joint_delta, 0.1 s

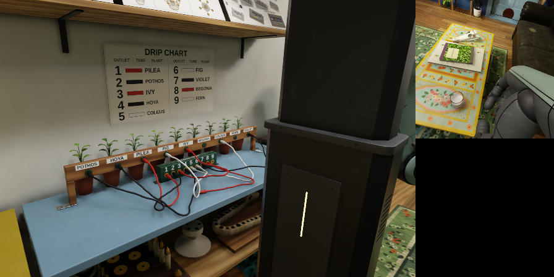R joints 35 18 108 -16 -100 68, 543 -350 932, 36 15 -92, -17 -96 -22, 10, tips 22 36 129, 23 77 131, 8 52 89, -13 48 80. Torso joints 655. Base. Camera -669 -229 1263, 64 72 -28, 75 -66 1

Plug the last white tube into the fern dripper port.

R499501498499502501499t500500500i500500500m500500500r500500499 B499500507
